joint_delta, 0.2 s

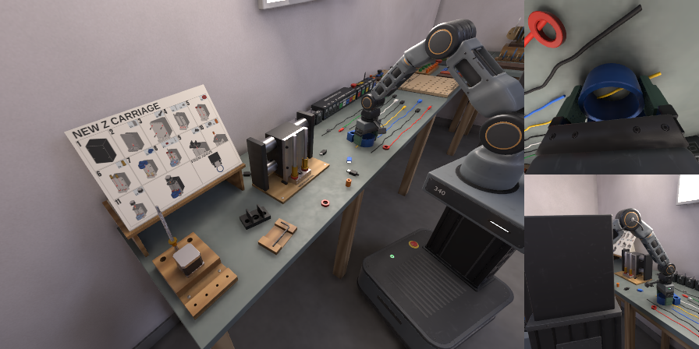R joints 86 44 100 0 35 5, 90 -469 20, 0 -1 -100, 100 -2 0, 80. Torso joints 479. Base. Camera 921 276 637, -29 -74 -61, -90 42 -8

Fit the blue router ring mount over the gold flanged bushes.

R491469511500519510490
